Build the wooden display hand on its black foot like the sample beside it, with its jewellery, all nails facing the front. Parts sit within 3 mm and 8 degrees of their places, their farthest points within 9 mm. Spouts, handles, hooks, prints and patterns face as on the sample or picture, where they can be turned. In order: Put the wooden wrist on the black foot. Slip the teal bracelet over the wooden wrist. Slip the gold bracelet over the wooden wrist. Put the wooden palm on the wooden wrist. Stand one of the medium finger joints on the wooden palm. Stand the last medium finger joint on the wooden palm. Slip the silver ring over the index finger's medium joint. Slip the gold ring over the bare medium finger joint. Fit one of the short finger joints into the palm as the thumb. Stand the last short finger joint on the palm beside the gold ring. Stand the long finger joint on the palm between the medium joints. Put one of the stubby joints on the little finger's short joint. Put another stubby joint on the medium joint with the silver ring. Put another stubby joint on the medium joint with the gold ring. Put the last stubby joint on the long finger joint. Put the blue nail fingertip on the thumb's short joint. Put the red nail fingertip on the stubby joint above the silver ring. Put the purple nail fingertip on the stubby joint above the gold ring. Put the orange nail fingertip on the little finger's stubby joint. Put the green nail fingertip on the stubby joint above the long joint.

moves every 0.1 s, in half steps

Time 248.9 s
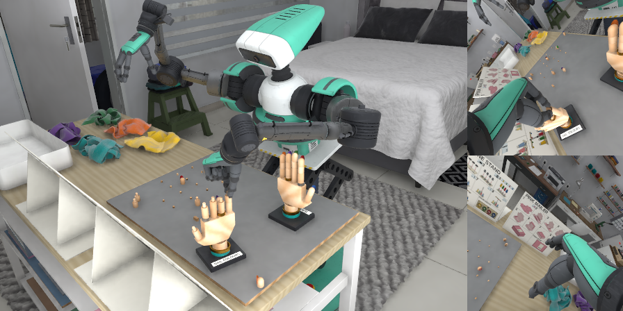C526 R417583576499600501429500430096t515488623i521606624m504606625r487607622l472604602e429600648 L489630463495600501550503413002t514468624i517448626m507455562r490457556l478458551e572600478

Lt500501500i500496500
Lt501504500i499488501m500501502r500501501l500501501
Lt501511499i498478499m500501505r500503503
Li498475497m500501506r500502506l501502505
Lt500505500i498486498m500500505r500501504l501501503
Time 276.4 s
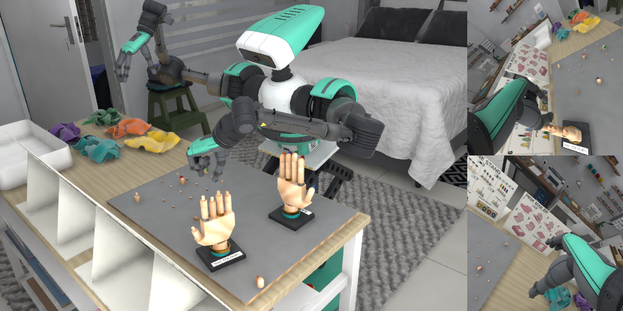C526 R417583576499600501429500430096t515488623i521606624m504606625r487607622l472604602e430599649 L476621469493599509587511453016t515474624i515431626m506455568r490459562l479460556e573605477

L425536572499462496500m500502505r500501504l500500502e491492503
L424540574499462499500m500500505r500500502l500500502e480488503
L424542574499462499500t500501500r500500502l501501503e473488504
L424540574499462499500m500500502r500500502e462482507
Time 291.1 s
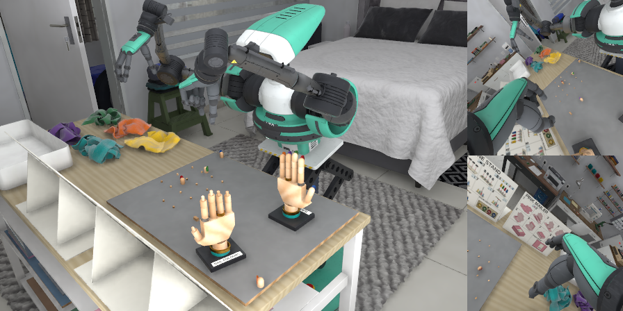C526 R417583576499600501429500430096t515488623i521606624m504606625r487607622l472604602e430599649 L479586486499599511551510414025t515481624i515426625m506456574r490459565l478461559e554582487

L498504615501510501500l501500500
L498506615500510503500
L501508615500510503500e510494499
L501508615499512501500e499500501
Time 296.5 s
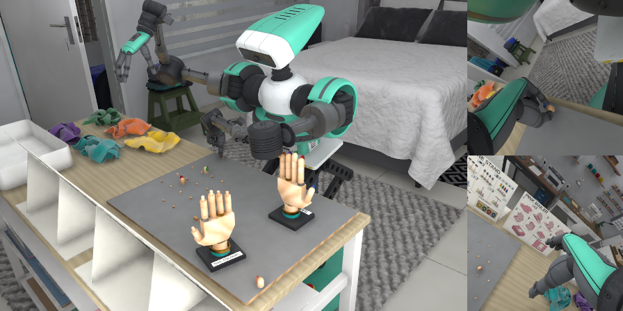C526 R417583576499600501429500430096t515488623i521606624m504606625r487607622l472604602e430599649 L477672606500600505500505400005t515469625i516442626m507456573r490460565l479461558e516619508

Lt501493499i501506499m500500497l500500497
Lm500500497r500500497e499480501
Lm500500497l500499498
Lt501494498i501506498
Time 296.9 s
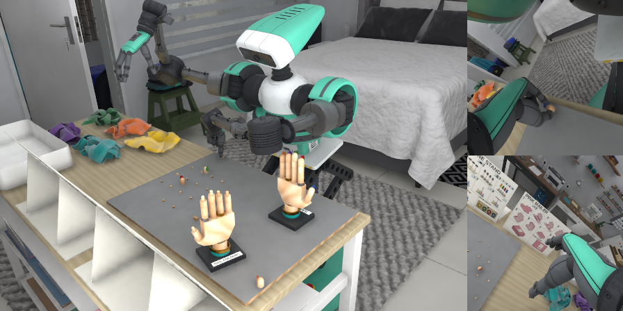C526 R417583576499600501429500430096t515488623i521606624m504606625r487607622l472604602e430599649 L477672606500600505500505400004t515468625i516442626m507456569r491460562l479460555e516615508

Lr499499499
Lm500500499
L500492500500498500500t501490497i501510497
L499470499501490499500t502485496i502514495m500500498r500499498l500500498e506496492
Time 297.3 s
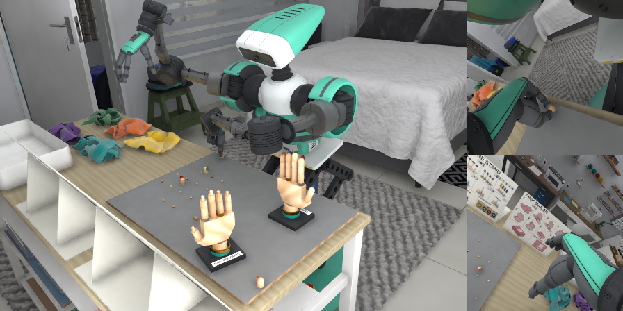C526 R417583576499600501429500430096t515488623i521606624m504606625r487607622l472604602e430599649 L477670606500600505502505400004t515468624i516443626m507456568r490459561l478459555e516615508

L499454487500482497500m500500497r500499497e513490482
L497450469500472494500m500500497l500499498
L495456452500464494500m500500497r500499497l500499498
L492470438500460494500
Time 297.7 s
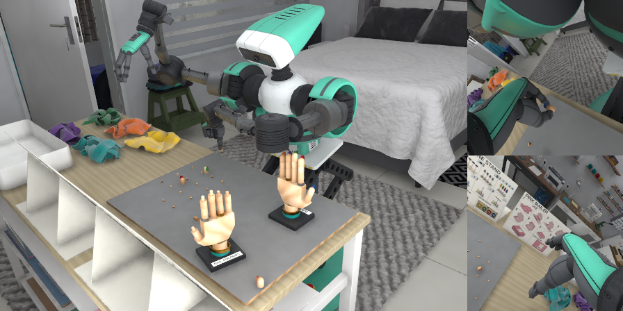C526 R417583576499600501429500430096t515488623i521606624m504606625r487607622l472604602e430599649 L476660599502600506523505403003t515468625i516443626m507456565r490458557l478458552e520611502

L493480431499460493500m500499498r500499498l500500498
L492486426499462493500
L491488428499462493500
L491488428499462493500e551464466
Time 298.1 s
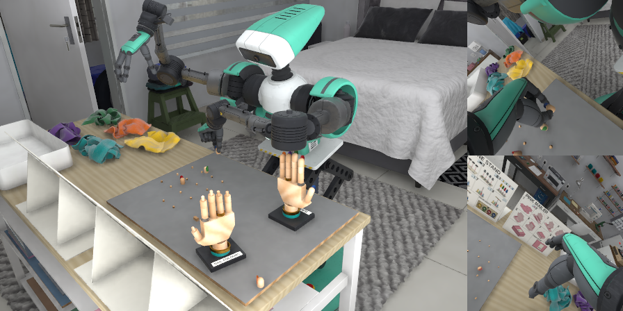C526 R417583576499600501429500430096t515488623i521606624m504606625r487607622l472604602e430599649 L474657584505600506550503413004t515468625i516443626m507455563r490457556l478459551e531606492

L492486429497462494500e550464471
L492486429497460494500e550468474
L492488429497460491500e548470478
L489486426497462491500
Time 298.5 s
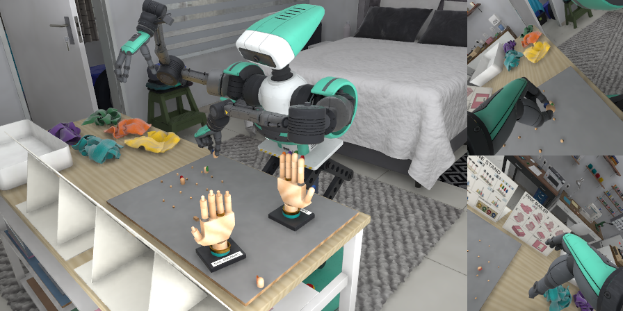C526 R417583575499600501429500430096t515488623i521606624m504606625r487607622l472604602e430599649 L473653569508599507573499431004t515468625i516443626m507455563r490457556l478459551e541600486

L491486428496462493500
L493488428496462493500
L492486429496462493500
L491486428496462493500
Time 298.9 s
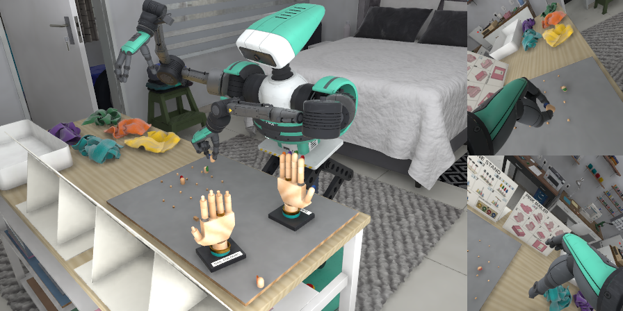C526 R417583575499600501429500430096t515488623i521606624m504606625r487607622l472604602e430599649 L471650554511599508588494454004t515468625i516443626m507455563r490457556l478459551e550596483

L491486428496462493500
L491486428493462493500e530472496
L492486429493462493500e528470500
L492486429494460491500e521476502
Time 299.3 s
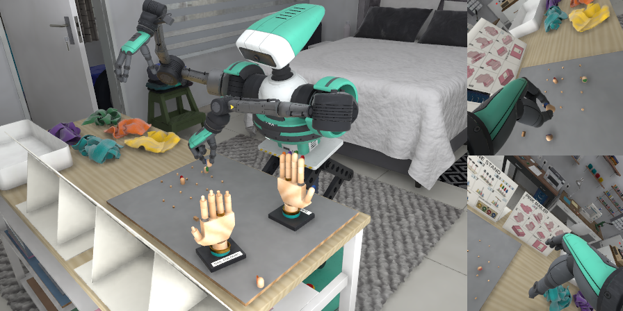C526 R417583576499600501429500430096t515488623i521606624m504606625r487607622l472604602e430599649 L469647538514599508597488480004t515468625i516443626m507455563r490457556l478459551e556591483

L491486428494460491500e518480502
L491484428493462493500e517478503
L491486428493462493500e510482504
L491486428493462493500e508480506
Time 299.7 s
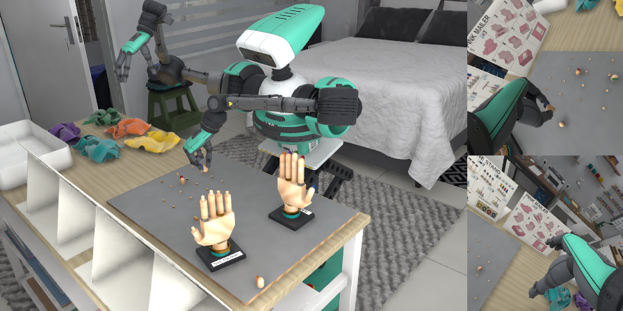C526 R417583576499600501429500430096t515488623i521606624m504606625r487607622l472604602e430599649 L467643523517598509598482509004t515468625i516443626m507455563r490457556l478459551e559588483

L491488428493462493500e504480507
L492486429493462493500e500480508
L492486429493462493500e497482508
L491486428492462491500e493482510
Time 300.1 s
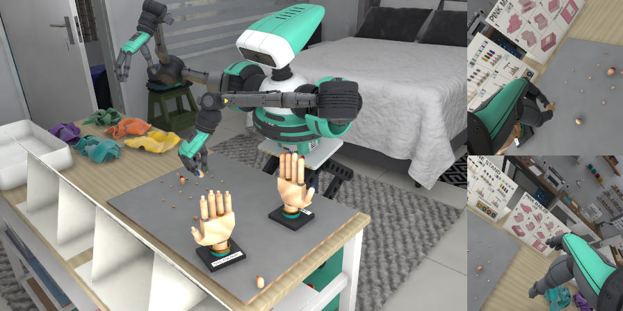C526 R417583576499600501429500430096t515488623i521606624m504606625r487607622l472604602e430599649 L466640508520598509591478536004t515468625i516443626m507455563r490457556l478459551e560584484

L491488428492462491500e486484511
L491486428492462491500e482484513
L491486428490464493500e484484513
L492486429490464493500
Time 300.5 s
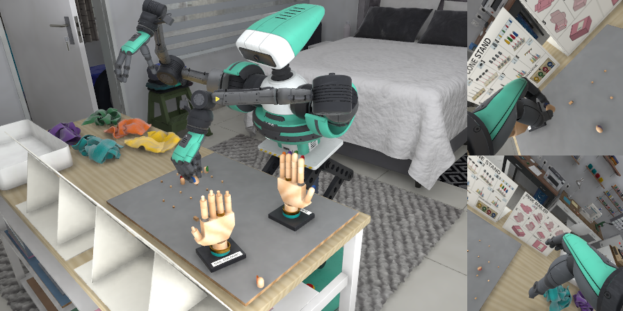C526 R417583576499600501429500430096t515488623i521606624m504606625r487607622l472604602e430599649 L464637493523597510576476561004t515468625i516443626m507455563r490457556l478459551e557582486

L492486429490462493500
L492486426490462493500
L492486426489462491500
L491486428489462491500
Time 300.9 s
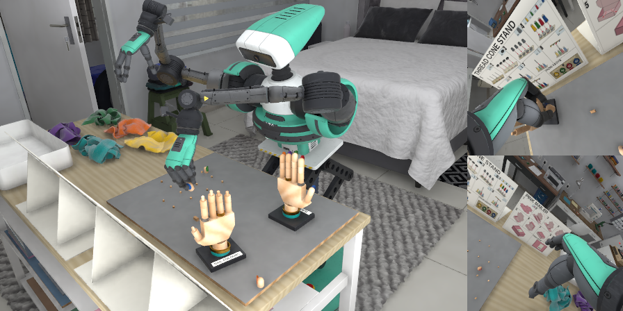C526 R417583575499600501429500430096t515488623i521606624m504606625r487607622l472604602e430599649 L462633478525596510555477581004t515468625i516443626m507455563r490457556l478459551e551581489

L492486429490462493500
L492488429490464493500e452498525
L491488428489464491500
L491488428489464491500
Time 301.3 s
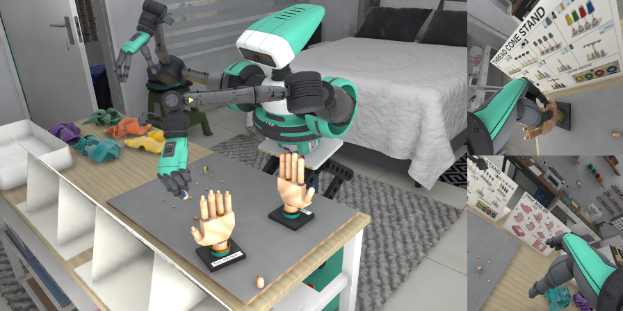C526 R417583576499600501429500430096t515488623i521606624m504606625r487607622l472604602e430599649 L460630463528595511530481593004t515468625i516443626m507455563r490457556l478459551e541581494

L495496429489462491500
L501510429487462490500
L508528439486464491500
L513544462487468493500
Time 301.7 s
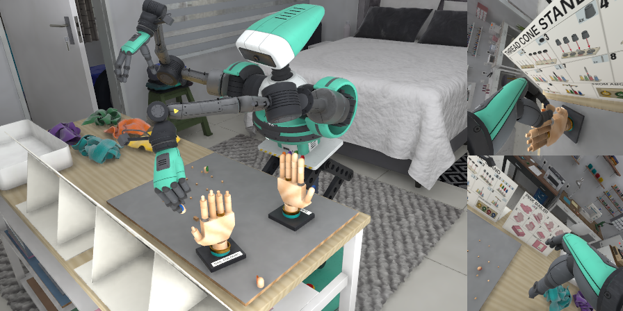C526 R417583576499600501429500430096t515488623i521606624m504606625r487607622l472604602e430599649 L461632450531594511503487599004t515468625i516443626m507455563r490457556l478459551e527590501

L517550480490474493500
L516544493493482496500
L511532500496490499500
L507518501
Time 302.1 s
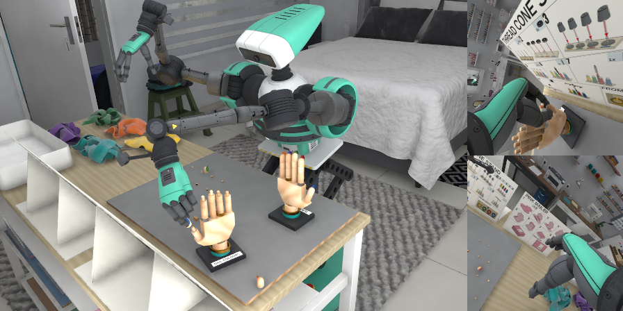C526 R417583575499600501429500430096t515488623i521606624m504606625r487607622l472604602e430599649 L463640448532594511491491599004t515468625i516443626m507455563r490457556l478459551e525594500

L504510501t503486495
hold
hold
hold
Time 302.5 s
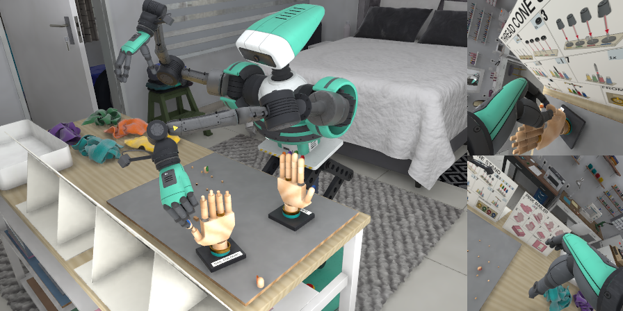C526 R417583576499600501429500430096t515488623i521606624m504606625r487607622l472604602e430599649 L464641448532594511491491599004t516468624i516443626m507455563r490457556l478459551e526594500

hold
L503500503499494499500
L506500503497490497500
L507506504497492497500
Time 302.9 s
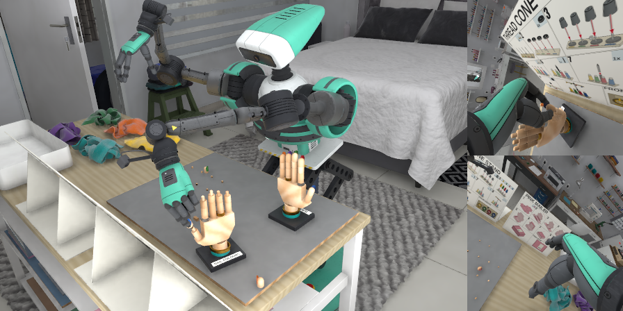C526 R417583576499600501429500430096t515488623i521606624m504606625r487607622l472604602e430599649 L464641449533594511487493599004t516468624i516443626m507455563r490457556l478459551e525595501

L506512503
L506512503
L504512501
L506514503
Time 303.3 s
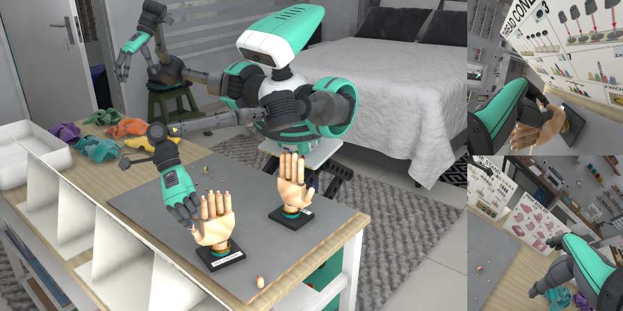C526 R417583576499600501429500430096t515488623i521606624m504606625r487607622l472604602e430599649 L465642449533594511486493599004t516468624i516443626m507455563r490457556l478459551e526595500

L500502500
Lt500486496
hold
hold
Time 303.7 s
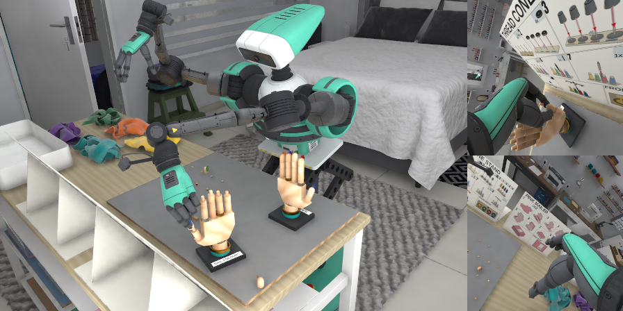C526 R417583575499600501429500430096t515488623i521606624m504606625r487607622l472604602e430599649 L465642449533594511486493599004t516468624i516443626m507455563r490457556l478459551e525595500

hold
hold
hold
L500504500
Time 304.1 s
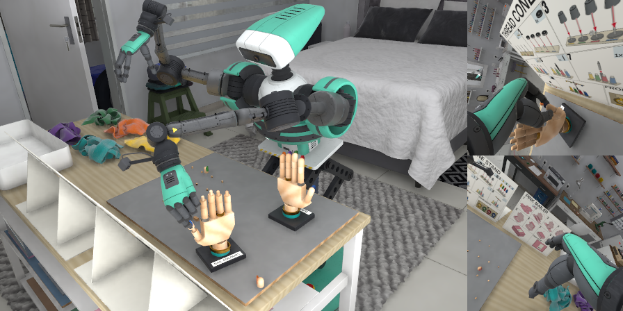C526 R417583576499600501429500430096t515488623i521606624m504606625r487607622l472604602e430599649 L465642449533594511486493599004t516468624i516443626m507455563r490457556l478459551e525595500

L501504499
L504504499
L506502500
L504502504
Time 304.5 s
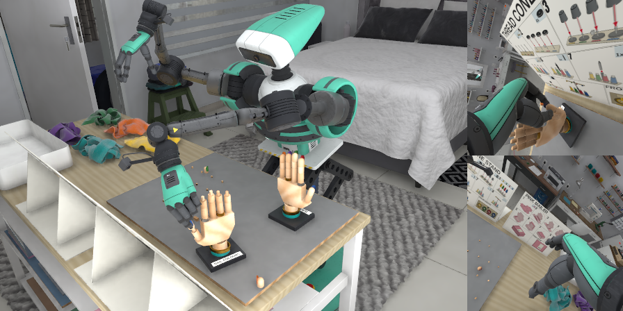C526 R417583576499600501429500430096t515488623i521606624m504606625r487607622l472604602e430599649 L465642449533594511486493599004t516467624i516443626m507455563r490457556l478459551e526595499

L501504504
L497504503
L499504501
L500504500
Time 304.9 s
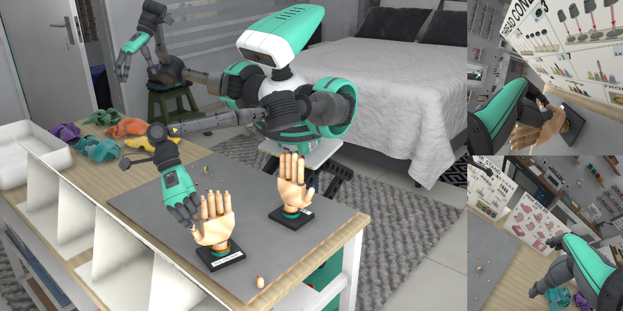C526 R417583576499600501429500430096t515488623i521606624m504606625r487607622l472604602e430599649 L465642449533594511486493599004t516467624i516443626m507455563r490457556l478459551e526595499

hold
L501504499
hold
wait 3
L503506500
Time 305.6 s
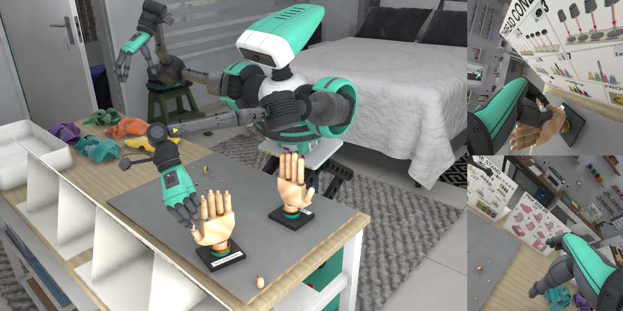C526 R417583576499600501429500430096t515488623i521606624m504606625r487607622l472604602e430599649 L465642449533594511486493599004t516467624i516443626m507455563r490457556l478459551e526595499

hold
L503506503
L503506503
L503508500
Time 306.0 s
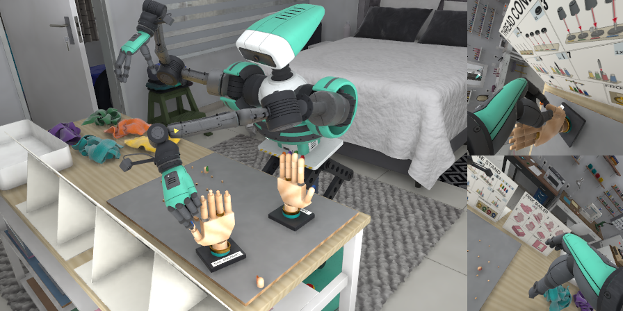C526 R417583576499600501429500430096t515488623i521606624m504606625r487607622l472604602e430599649 L466643449533594511486493599004t516467624i516443626m507455563r490457556l478459551e527595499

hold
hold
hold
L500504500t500493499i501507498
L500502500t501500500i500501500
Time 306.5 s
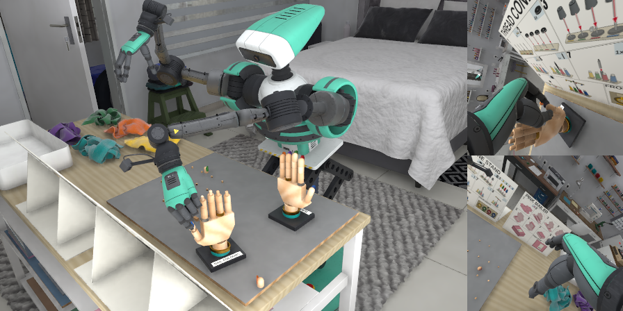C526 R417583576499600501429500430096t515488623i521606624m504606625r487607622l472604602e430599649 L466643449533594511486493599004t515468624i516443626m507455563r490457556l478459551e526595499

L500500500t500501500i500499500
Lt500501500i500498500
L497496500t500502500
L494490497501500501500t500502500i499497500
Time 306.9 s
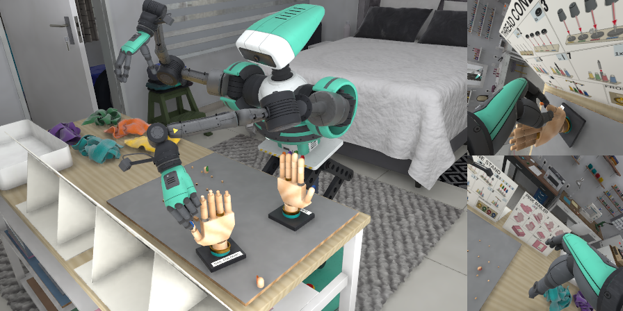C526 R417583575499600501429500430096t515488623i521606624m504606625r487607622l472604602e430599649 L465642449533594511486493599008t515470625i516441626m507455563r490457556l478459551e526595499

L492486497t500505499i499493499m500502503r500501504l501501503
L492486497t500503499m500501503l500501503
L494490497t500501500m500501507r500503504l501502506
L497498500499500501500t500499500i500499500r500501505l500501504
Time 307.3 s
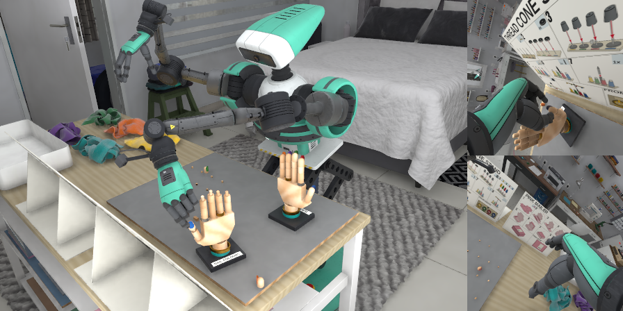C526 R417583576499600501429500430096t515488623i521606624m504606625r487607622l472604602e430599649 L463639448532594512486492599013t515473624i515434625m507457569r490460561l478461556e523596502

Lr500501505l500500502
Lm499500502r500500504l500500502
Lm499500502l501501502
Lm500500502l501501502
Lt499496500i500505500m500500503r500500501l501500502
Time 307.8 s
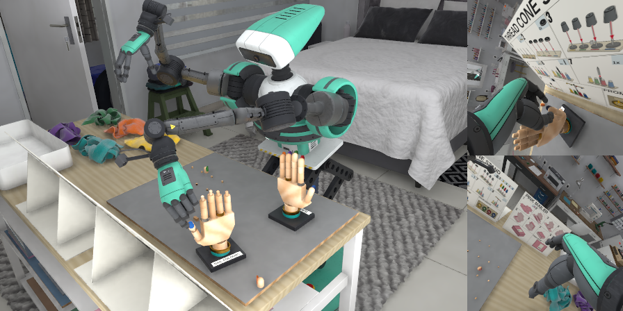C526 R417583576499600501429500430096t515488623i521606624m504606625r487607622l472604602e430599649 L463640448532594512486492599012t515472624i515434625m506457572r490460565l479461559e523596502

hold
Li501505500
Lt500497500i500505500
Lt500497500i500505500
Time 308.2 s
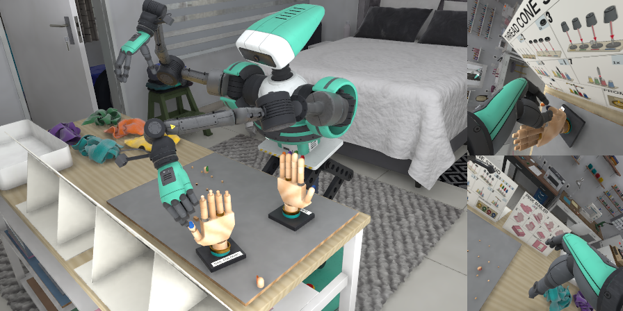C526 R417583576499600501429500430096t515488623i521606624m504606625r487607622l472604602e430599649 L463640448532594512486492599004t515468624i516441626m506457574r490460566l479461560e523596502

Lt500497500i500505500
Lt500497500i500505500
Lt500497501i501505500
Lt500497500i501505499
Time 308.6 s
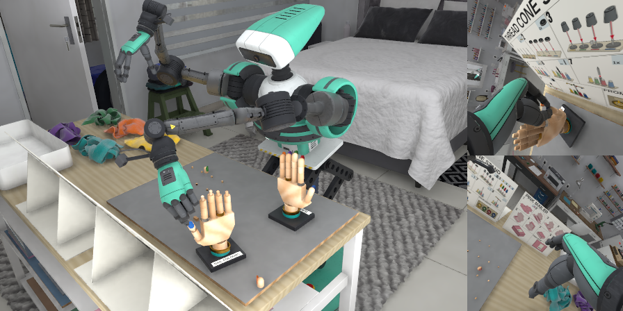C526 R417583576499600501429500430096t515488623i521606624m504606625r487607622l472604602e430599649 L463640448532594512486492599000t515464625i516447626m506457574r490460566l479461560e523596502

Lt500496500
Lt500495500i500502500
Lt500495500
L501504501i500501500
